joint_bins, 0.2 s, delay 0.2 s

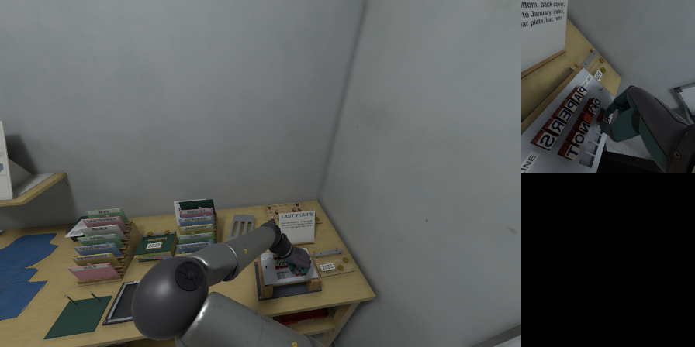R joints -70 54 -70 120 17 50 76, 385 -21 105, -18 -1 -98, 6 -100 0, 3, tips 15 34 124, 16 58 125, 7 46 63, -10 42 56, -22 42 51. Torso joints 658. Base. Camera 31 149 785, 84 -6 -54, -7 -100 0

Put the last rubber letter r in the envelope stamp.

128 128 128 128 128 128 128 25 128 127 128 128 129 128 128 128 128 128 128 128 128 128 128 128 128 128 128
